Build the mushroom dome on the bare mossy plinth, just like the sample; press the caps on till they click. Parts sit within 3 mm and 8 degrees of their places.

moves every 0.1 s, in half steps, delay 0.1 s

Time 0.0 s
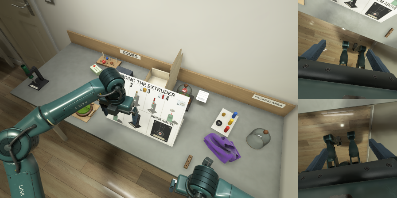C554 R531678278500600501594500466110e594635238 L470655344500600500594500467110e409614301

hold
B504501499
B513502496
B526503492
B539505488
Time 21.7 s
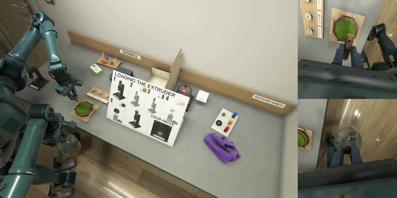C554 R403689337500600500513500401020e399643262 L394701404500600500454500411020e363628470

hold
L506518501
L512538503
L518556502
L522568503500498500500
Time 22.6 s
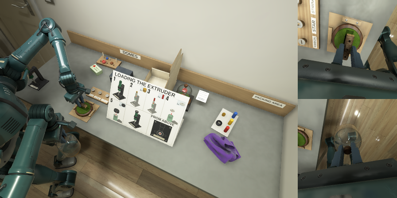C554 R403689337500600500513500401020e399643262 L399720405500600500455500411020e370636468

L500516500
hold
hold
hold
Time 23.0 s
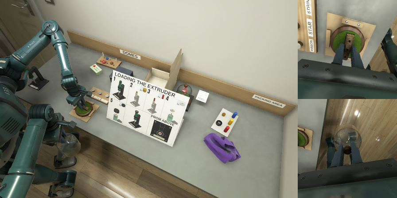C554 R403689337500600500513500401020e399642262 L399724405500600500455500411020e372638468

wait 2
L502502500
L502506500
L500508500
L498506500
L498506500
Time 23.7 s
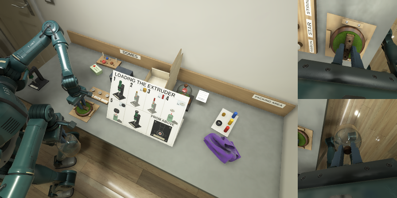C554 R403689337500600500513500401020e399642262 L399725405500600500455500411020e372638467

L500506500
hold
hold
hold
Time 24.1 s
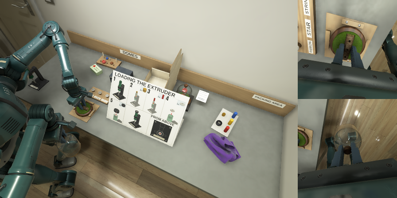C554 R403689337500600500513500401020e399642262 L399726405500600500455500411020e373639467

L500500500500500500510
hold
hold
hold
R507498504 L500490500
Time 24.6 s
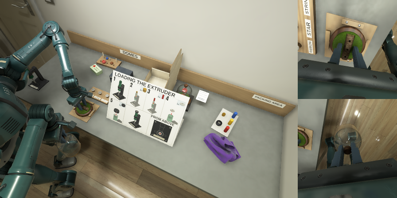C554 R403689337500600500513500401020e399642262 L399726405500600500455500411030e373639467

R524498513 L500474500
R542496524 L503462513500494500500
R558496533 L513458534498484498500
R574496543 L522460556498476498500e451490534
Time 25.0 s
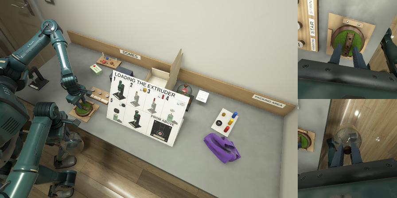C554 R408689340499600500513500401020e401643265 L400721406500600500457500410030e370637469

R585500550 L529468572499468496500e446496539
R589506553 L532474579499464496500e448514542
R591514553 L530480578499464496500e452528541
R587522550502500500500 L530484578499464496500e460528532
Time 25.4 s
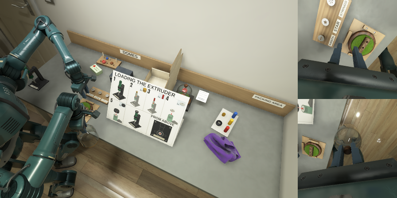C554 R426689350499600500513500401020e407643278 L405714421503600499478500402030e359637477

R582526547 L530488576501464496500e466516523
R571528540 L529490572501464496500
R558528533 L527490572501464496500
R545522526 L527492572501464494500
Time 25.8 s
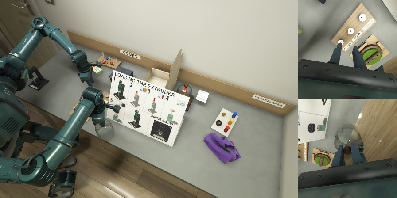C554 R444695360499600500513500401020e411647293 L412711438506600500506500400030e351642483

R533516520 L528492570501464494500e483520513
R520510511 L527492572503464497500
L528494570503464497500
L528494570503464495500
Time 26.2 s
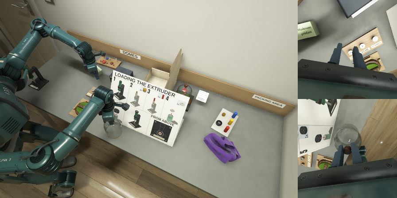C554 R452699365499600500513500401020e412650301 L418709454509600503534500406030e347645486

L525496571503464495500
L525496571503464497500
L527496572503464497500
L529496572503464497500
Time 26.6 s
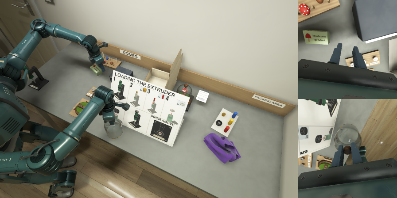C554 R452699365500600500513500401020e412650301 L424708470510599508559500419030e346646486

L529498574503464497500
L528500578503464497500e521496490
L529500580505464495500e525492487
L529500582505466497500e532498485
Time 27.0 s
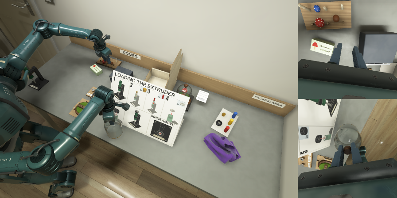C554 R452699365500600500513500401020e412650301 L430708486510599512579500438030e350646485

L529502582505466497500
L528506576505470497500
L525508565504476499500
L518514547502484498500
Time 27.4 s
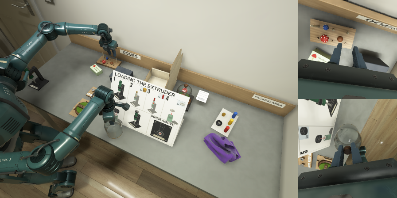C554 R452699365500600500513500401020e412650301 L437708504508598518592500461030e359647481

L509520523
L503518507
L500510500
hold
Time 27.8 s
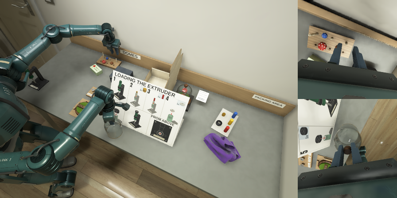C554 R452699365499600500513500401020e412650301 L439712511507598519595500467030e364650479

hold
hold
L500512500500500500491
L500528498
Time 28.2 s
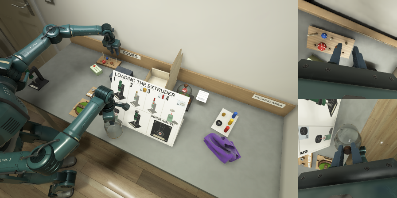C554 R452699364499600500513500401020e412650301 L439712511507598519594500467030e363650479

L500544498
L500552498
L500550500
L500544500
